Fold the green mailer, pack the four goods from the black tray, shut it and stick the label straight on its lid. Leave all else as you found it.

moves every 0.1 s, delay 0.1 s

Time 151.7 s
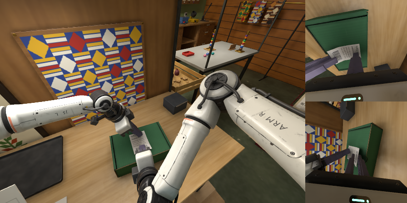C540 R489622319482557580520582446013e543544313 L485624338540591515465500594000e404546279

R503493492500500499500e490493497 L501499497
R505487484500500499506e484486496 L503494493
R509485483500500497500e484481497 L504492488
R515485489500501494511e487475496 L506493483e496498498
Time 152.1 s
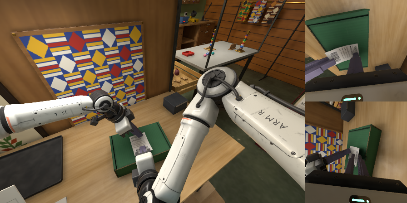C540 R490619315483557580521582446013e539541312 L486624336540591515465500594000e403545279

R521486497499501490500e490467495 L508497480e495493498
R525486502499501488505e497466496 L508499481
R528487505498502486500 L504506487
R529487507498502485500 L501512495
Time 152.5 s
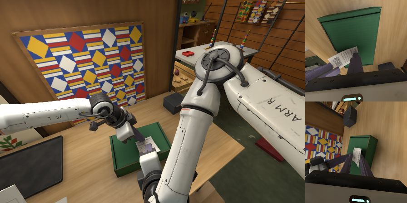C540 R499613313491559580531578445029e536528311 L489622328540591515465500594000e401542278

R529487508498502485500 L502505496
R527488508499502486500 L504494491
R517492504500501491500 L505491486
L506495484
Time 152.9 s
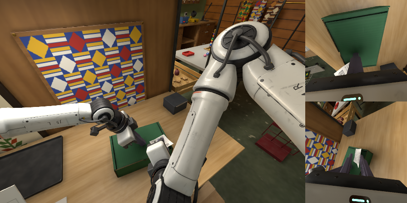C540 R511607316507562578546568442029e542519311 L490623325540591515465500594000e401543278

L504505489
L501510496500500500513
L496500498
L490485497500500500526
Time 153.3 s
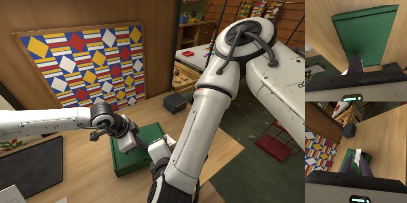C540 R513606316509562578547567443029e542518311 L492624321540591515465500594000e400543277

L482478496
L475477494500500500513
L469477493
L466478492
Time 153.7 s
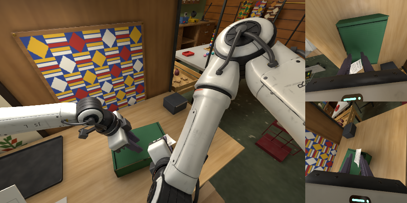C540 R513606316508561578547567443029e542518311 L484616319540590516464499593039e393539272

L467481492e478487477
L471483494e480490478
L481488496e487495485
L490494497
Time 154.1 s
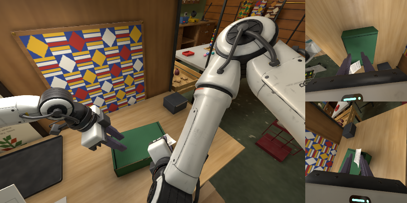C540 R513606316509562578547567442029e542518311 L470607316540590516464499593039e383534262

L496499499
hold
hold
L500500500
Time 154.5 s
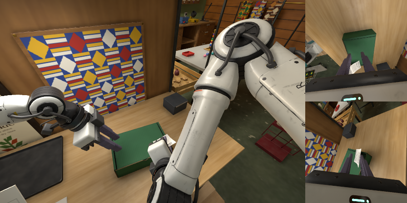C540 R513607316509561578547567443029e542519311 L467606315540591515465500594039e381534260

R500500500499500500471 L500500500500500500461
hold
hold
hold
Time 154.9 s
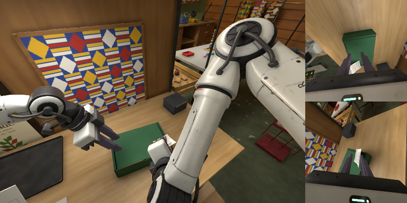C540 R513607316509562578547566442029e542518311 L467606315540591515465500594035e381534260

hold
hold
R500499501501500501500
R497491502502501505500 L497502504
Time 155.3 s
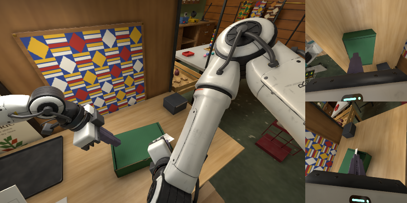C540 R513607316508562578547566442000e542518311 L467606315540591515465500594000e381534260

R494483503503502509500 L494505509
R486482507503503510500 L493506510
R478487510503503511500 L493506510
R473493512503502510500 L493506511
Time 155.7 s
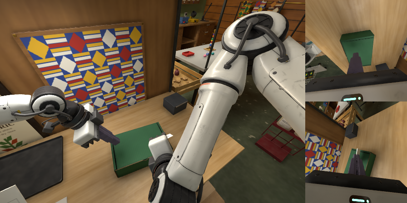C540 R509601318504560580538573443000e545516311 L465608318540591515465500594000e381535260

R470499513503501509500 L493505510
R469504512502501508500 L493505510
R471506510502501506500 L493506510
R475508508501501504500 L494505510
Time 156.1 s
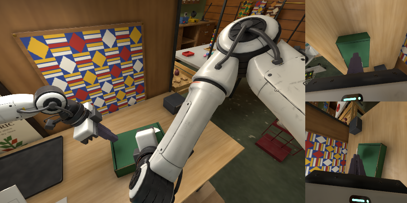C540 R497600323498557582526580445000e542518311 L462610323540591515465500594000e382537261

R478508507501500503500 L495504509
R485506504501500503500 L496503505
R492504502 L498502502
hold
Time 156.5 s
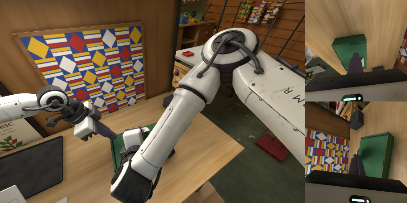C540 R487603326497555583521582447000e536522310 L460612326540591515465500594000e382538262

L500500501
hold
hold
R501511498 L510501505
R501522496 L520501511
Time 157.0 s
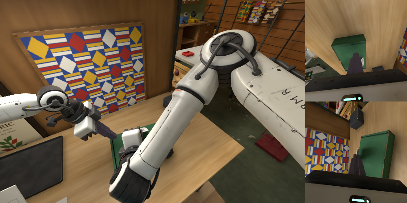C540 R487604327496555583520582447000e536523310 L459612326540591515465500594000e382538262

R502525495 L524503514
R503523493 L525504514
R503521492 L527507513
R503519492 L530510513
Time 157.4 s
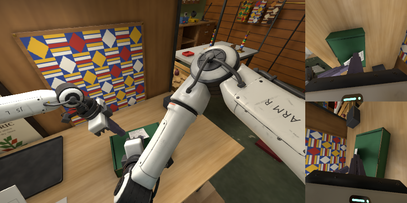C540 R488614324496555583520582447000e532530310 L469613332540591515465500594000e390539270

R503519492 L533514514e527504520
R503517492e492512497 L532516513
R502510495 L520515508
L506515502
